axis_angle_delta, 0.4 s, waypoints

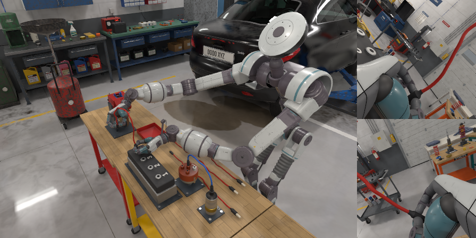R 971 -372 222, 16 79 -60, 98 -19 0, 0, tips 25 43 132, 27 70 135, 9 56 79. L 924 -209 162, 88 -45 -16, -46 -89 -1, 2, tips 25 -42 132, 27 -74 134, 9 -56 79. Base. Camera 1139 884 1009, -36 -77 -52, -90 44 -4

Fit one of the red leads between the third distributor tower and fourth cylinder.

right position: 0.0 0.0 0.0; rotation: 0.79 0.45 0.42 0.2; gripper: 0.1; thumb: 0.5 2.4 -1.3; index: 0.5 -2.4 -1.7; middle: 0.0 0.0 0.0
left position: -0.2 0.2 -1.7; rotation: 0.44 0.90 0.01 7.1; gripper: 0.0; thumb: 0.4 -2.4 -1.2; index: 0.5 2.3 -1.5; middle: 0.0 0.0 0.0
base: 0.0 0.0 0.0
